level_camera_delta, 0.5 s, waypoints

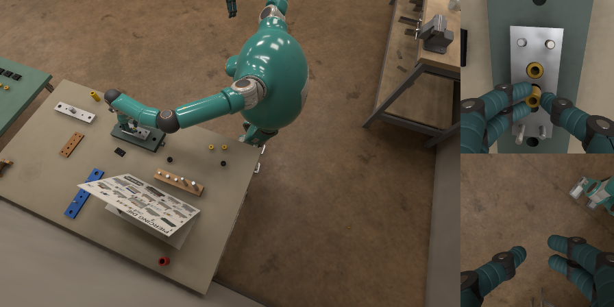R -20 913 1272, 0 100 0, 31 0 -95, 22, tips 0 -20 146, 12 19 146, -12 19 147. L -522 1051 614, -2 100 -4, 38 5 92, 7, tips 0 11 146, 12 -13 146, -12 -14 147. Base. Camera 1983, -2 92 40, 100 2 0

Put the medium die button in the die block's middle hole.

R500500500500500500499t500500500i500500500m500501501 L500511499500500500493t500496499i500503499m500504499
